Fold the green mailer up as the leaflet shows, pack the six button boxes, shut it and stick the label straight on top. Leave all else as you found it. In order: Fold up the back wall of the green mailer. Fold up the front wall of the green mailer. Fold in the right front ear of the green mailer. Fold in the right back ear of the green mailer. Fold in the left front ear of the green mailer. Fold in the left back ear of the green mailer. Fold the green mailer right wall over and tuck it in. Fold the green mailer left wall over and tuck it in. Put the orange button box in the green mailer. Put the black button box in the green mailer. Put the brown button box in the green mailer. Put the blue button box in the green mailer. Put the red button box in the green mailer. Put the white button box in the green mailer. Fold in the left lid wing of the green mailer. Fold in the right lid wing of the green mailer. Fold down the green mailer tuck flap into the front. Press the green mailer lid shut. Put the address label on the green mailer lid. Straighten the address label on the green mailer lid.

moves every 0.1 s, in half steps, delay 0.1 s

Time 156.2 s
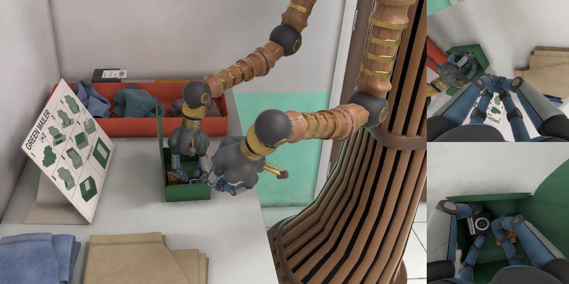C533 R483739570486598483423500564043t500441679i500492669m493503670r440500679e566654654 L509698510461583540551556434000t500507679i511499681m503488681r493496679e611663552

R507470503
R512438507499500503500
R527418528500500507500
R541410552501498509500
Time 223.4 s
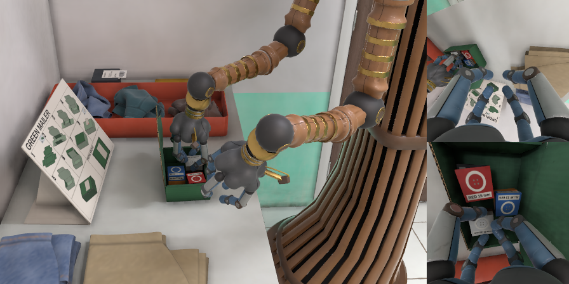C533 R482733589480598508423479560030t500454678i500492668m492503670r452502679e570655657 L510698505460583540551556435037t500529679i528500679m500472679r472500679e608663551

hold
hold
hold
hold
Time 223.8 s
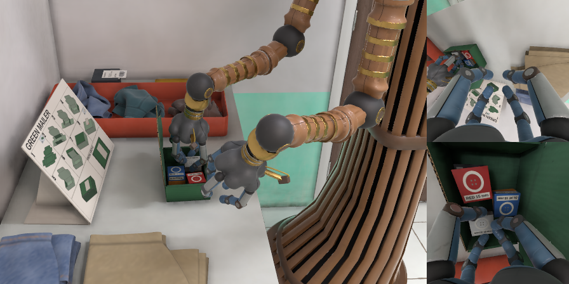C533 R481733589480598508423479560030t500454678i500492668m492503670r452502679e570655657 L510698505460583540551556435037t500529679i528500679m500472679r472500679e608663551

R503498501
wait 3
Rt500483500r489500500
Rt500483499r490500500
Rt500484499r490501500
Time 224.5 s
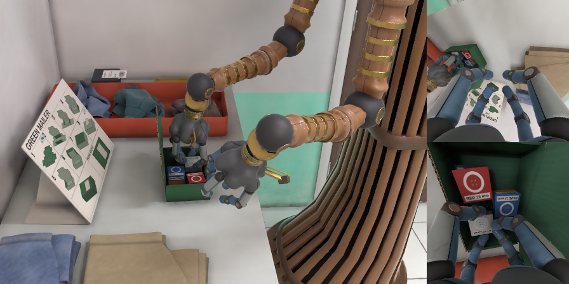C533 R481733589480598508423479560037t500447678i500492668m492503670r449501679e570655657 L510698505460583540551556435037t500529679i528500679m500472679r472500679e608663551

Rt500491500r491500500
Rt500500501r496499500
Rt500504501r498498500
Rt500506501r501499500
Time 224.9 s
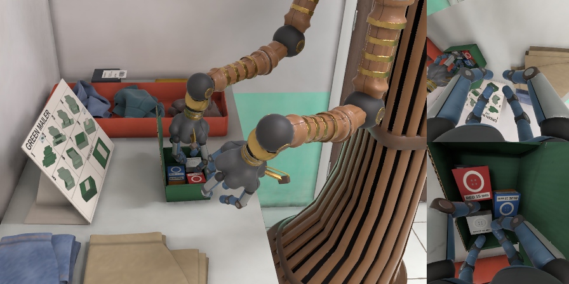C533 R481733589480598508423479560048t500436678i500492668m492503670r440501679e570655657 L510698505460583540551556435037t500529679i528500679m500472679r472500679e608663551

Rt500503501
hold
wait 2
R507468503
R510438508500498500500r500499500
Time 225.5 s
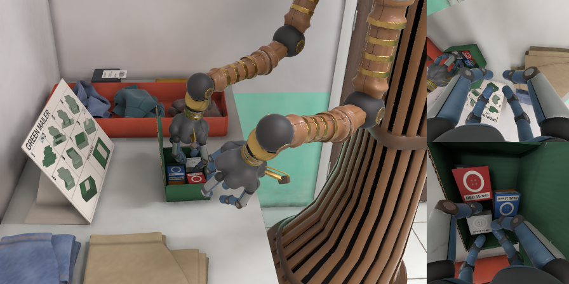C533 R481733589480598508423479560043t500440679i500492668m492503670r440501679e570655657 L510698505460583540551556435037t500529679i528500679m500472679r472500679e608663551

R507426526496484498500
R505426549492470495500
R502440565488460496500
R500460574486454497500
